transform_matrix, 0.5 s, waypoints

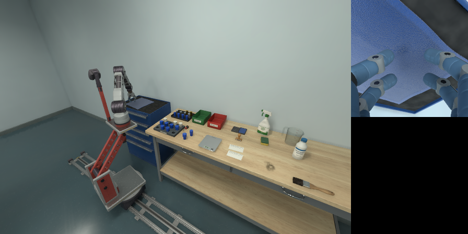R 597 507 157, 22 23 -95, -72 70 1, 37, tips 18 -26 147, 18 26 146, -18 26 146, -18 -26 146. Base. Camera -400 -1455 984, 60 64 -48, 71 -70 -5
matrix: -0.663 -0.717 0.217 0.597 -0.678 0.697 0.232 0.507 -0.317 0.007 -0.948 0.157; gripper: 0.037; thumb: 0.018 -0.026 0.147; index: 0.018 0.026 0.146; middle: -0.018 0.026 0.146; ring: -0.018 -0.026 0.146
base: 0.000 0.000 0.000

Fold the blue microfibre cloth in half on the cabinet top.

matrix: -0.616 -0.754 0.226 0.564 -0.705 0.657 0.268 0.659 -0.350 0.006 -0.937 0.139; gripper: 0.038; thumb: 0.018 -0.027 0.146; index: 0.018 0.027 0.146; middle: -0.018 0.027 0.146
